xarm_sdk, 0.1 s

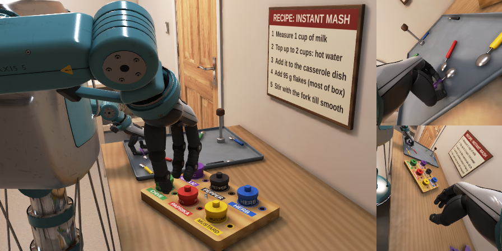R 375 -451 302, 0 0 -100, 50 87 0, 28, tips 15 26 125, 24 68 125, 6 69 125. L 230 370 0, 0 0 -100, -96 -28 0, 0, tips 18 -35 106, 19 -57 107, 7 -44 66. Base. Camera 394 -923 530, 1 95 -31, 100 -2 -5
right.set_servo_cartesian([375.4, -451.2, 302.0, -180.0, -0.1, 150.2])
right.set_gripper_position(245)
right.move_thumb(15.1, 25.5, 124.6)
right.move_index(24.3, 67.7, 124.9)
right.move_middle(5.9, 68.8, 125.2)
left.set_servo_cartesian([229.8, 370.0, 0.5, -180.0, 0.2, -73.5])
left.set_gripper_position(0)
left.move_thumb(17.9, -35.4, 105.6)
left.move_index(18.6, -56.6, 107.1)
left.move_middle(6.6, -43.6, 65.9)
base.move(0.0, 0.0, 0.0)

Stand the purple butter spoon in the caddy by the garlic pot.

right.set_servo_cartesian([375.4, -451.1, 302.1, -180.0, -0.1, 150.2])
right.move_thumb(14.9, 25.4, 124.6)
left.set_servo_cartesian([229.7, 370.1, 0.5, -180.0, 0.2, -73.8])
left.move_thumb(18.8, -42.8, 102.2)
left.move_index(19.8, -50.3, 104.4)
left.move_middle(6.6, -43.6, 63.3)
